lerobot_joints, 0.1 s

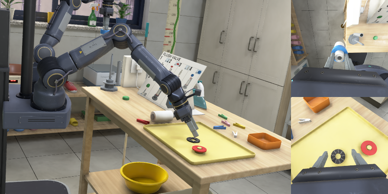R joints -9 58 -65 78 -110 -30 133, 628 -493 52, 52 -27 -81, -46 -89 0, 78. L joints 2 25 -34 42 -3 106 149, 453 477 358, 0 0 -100, 5 -100 0, 31. Torso joints 437. Base. Camera -143 -1798 566, 36 90 -26, 93 -34 12
{"right_j1.pos": -9.1, "right_j2.pos": 58.2, "right_j3.pos": -65.1, "right_j4.pos": 77.9, "right_j5.pos": -109.9, "right_j6.pos": -29.7, "right_j7.pos": 132.8, "right_grip.pos": 70, "left_j1.pos": 1.7, "left_j2.pos": 24.5, "left_j3.pos": -34.5, "left_j4.pos": 42.3, "left_j5.pos": -3.3, "left_j6.pos": 106.0, "left_j7.pos": 149.5, "left_grip.pos": 28, "t1.pos": 437.2, "forward.pos": 0.0, "left.pos": 0.0, "turn_left.pos": 0.0}

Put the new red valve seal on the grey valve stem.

{"right_j1.pos": -6.2, "right_j2.pos": 52.7, "right_j3.pos": -62.1, "right_j4.pos": 82.1, "right_j5.pos": -104.7, "right_j6.pos": -23.1, "right_j7.pos": 124.2, "right_grip.pos": 70, "left_j1.pos": 1.7, "left_j2.pos": 24.6, "left_j3.pos": -34.4, "left_j4.pos": 42.0, "left_j5.pos": -3.2, "left_j6.pos": 106.3, "left_j7.pos": 149.5, "left_grip.pos": 18, "t1.pos": 436.3, "forward.pos": 0.1, "left.pos": 0.2, "turn_left.pos": 0.0}
